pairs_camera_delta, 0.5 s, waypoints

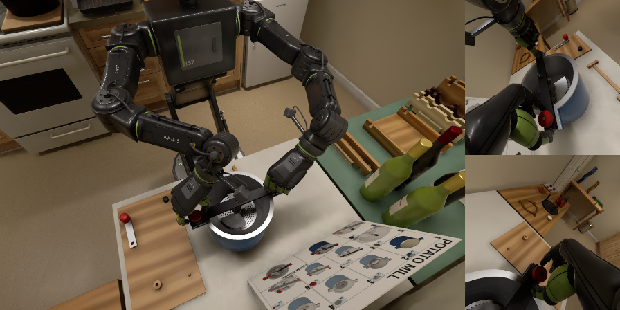R -100 160 600, 0 58 81, -81 47 -34, 23, tips 15 20 124, 15 73 125, 6 43 72, -10 40 62, -22 40 56. L 127 85 654, -1 58 81, 82 -47 34, 22, tips 16 -20 124, 15 -73 125, 6 -43 72, -10 -40 63, -21 -39 57. Base. Camera 759, 0 -58 -81

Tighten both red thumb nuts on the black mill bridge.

R: position x=-1 y=+0 z=-2 rotation rx=-0.3 ry=-27.1 rz=-37.7 grip=-1 thumb thumb_x=+0 thumb_y=+1 thumb_z=+0 index index_x=+0 index_y=-1 index_z=+0 middle middle_x=+0 middle_y=+0 middle_z=+2 ring ring_x=+0 ring_y=+0 ring_z=+3 little little_x=+0 little_y=+0 little_z=+2 | L: position x=+1 y=-1 z=-1 rotation rx=+0.4 ry=-26.6 rz=-37.5 grip=-1 thumb thumb_x=+0 thumb_y=+1 thumb_z=+0 index index_x=+0 index_y=+1 index_z=+0 middle middle_x=+0 middle_y=+0 middle_z=+3 ring ring_x=+0 ring_y=+0 ring_z=+3 little little_x=+0 little_y=+0 little_z=+2 | base forward=+0 left=+0 turn_left=+0.0
